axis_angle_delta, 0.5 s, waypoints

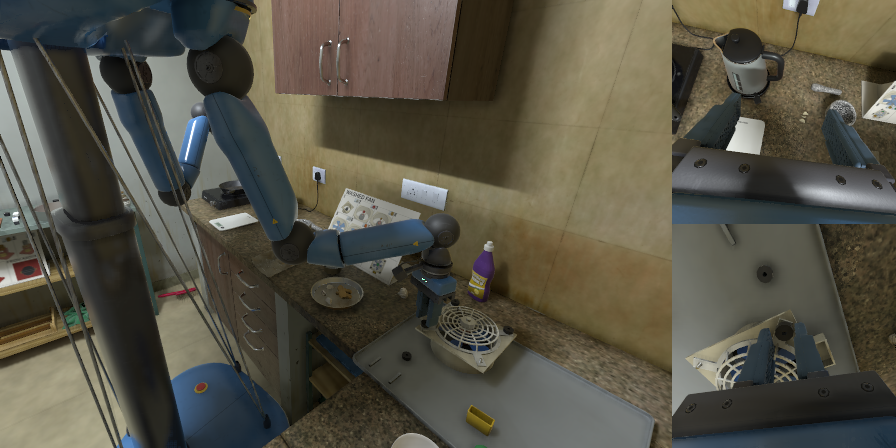R 333 -577 840, 0 0 -100, 43 90 0, 26. L 513 338 1087, 70 -12 -71, -16 -99 0, 94. Base. Camera -283 -775 1326, 73 57 -39, 63 -78 3

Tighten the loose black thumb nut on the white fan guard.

right position: 0.0 0.0 0.0; rotation: 0.00 0.00 1.00 62.9
left position: 0.0 0.0 0.0
base: 0.0 0.0 0.0
